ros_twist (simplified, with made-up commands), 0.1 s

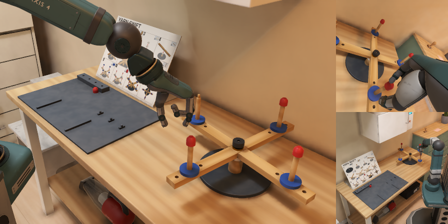R 143 -480 229, 0 0 -100, 14 -99 0, 21, tips 15 22 125, 15 72 125, 7 43 74. Base. Camera -559 -531 655, 87 9 -49, 11 -99 1

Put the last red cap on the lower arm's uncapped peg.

twist: {linear: {x: 0.180, y: 0.127, z: -0.037}, angular: {x: -0.01, y: 0.01, z: 0.42}}
gripper: {position: 0.015}
thumb: {thumb_x: 0.002, thumb_y: 0.023, thumb_z: -0.006}
index: {index_x: 0.001, index_y: -0.023, index_z: -0.006}
middle: {middle_x: 0.000, middle_y: 0.000, middle_z: 0.000}
cmd_vel: {linear: {x: 0.000, y: 0.000}, angular: {z: 0.00}}
